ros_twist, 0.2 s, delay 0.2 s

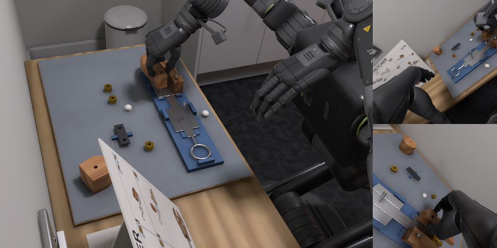R 482 -180 95, 3 -15 -99, 99 14 1, 10, tips 16 30 124, 15 65 125, 7 45 62, -10 42 56, -22 42 51. L 310 106 209, 0 0 -100, -100 0 0, 96, tips 15 12 123, 21 -106 124, 4 -106 125, -13 -107 122, -28 -104 102. Camera 715 605 718, -27 -66 -70, -95 30 9

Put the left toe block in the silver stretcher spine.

right_twist: {linear: {x: 0.000, y: -0.001, z: -0.015}, angular: {x: 0.00, y: 0.00, z: 0.00}}
right_gripper: {position: 0.000}
right_thumb: {thumb_x: 0.000, thumb_y: 0.000, thumb_z: 0.000}
right_index: {index_x: 0.000, index_y: 0.000, index_z: 0.000}
right_middle: {middle_x: 0.000, middle_y: 0.000, middle_z: 0.000}
right_ring: {ring_x: 0.000, ring_y: 0.000, ring_z: 0.000}
right_little: {little_x: 0.000, little_y: 0.000, little_z: 0.000}
left_twist: {linear: {x: 0.000, y: 0.000, z: 0.000}, angular: {x: 0.00, y: 0.00, z: 0.00}}
left_gripper: {position: 0.096}
left_thumb: {thumb_x: 0.000, thumb_y: 0.000, thumb_z: 0.000}
left_index: {index_x: 0.000, index_y: 0.000, index_z: 0.000}
left_middle: {middle_x: 0.000, middle_y: 0.000, middle_z: 0.000}
left_ring: {ring_x: 0.000, ring_y: 0.000, ring_z: 0.000}
left_little: {little_x: 0.000, little_y: 0.000, little_z: 0.000}
